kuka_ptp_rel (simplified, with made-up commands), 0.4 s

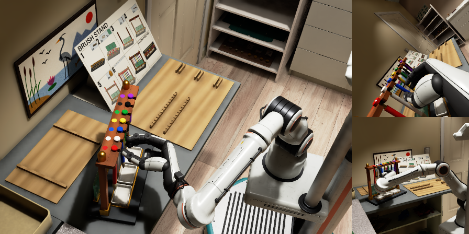R joints -63 31 75 -129 130 149, 584 401 1131, 99 -8 -7, -9 -100 -1, 20, tips 21 46 177, 34 87 179, 9 87 178, -14 58 88, -31 56 80. Torso joints 341. Base. Camera 295 1187 2159, 13 -67 -73, -96 -26 7

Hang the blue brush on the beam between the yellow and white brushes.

PTP_REL {A1 -2.82, A2 -3.26, A3 5.02, A4 -1.40, A5 4.18, A6 -0.59}
GRIP(20.8)
SET_ring({ring_x 0.1, ring_y 0.8, ring_z 3.7})
SET_little({little_x 1.1, little_y -0.5, little_z 1.7})
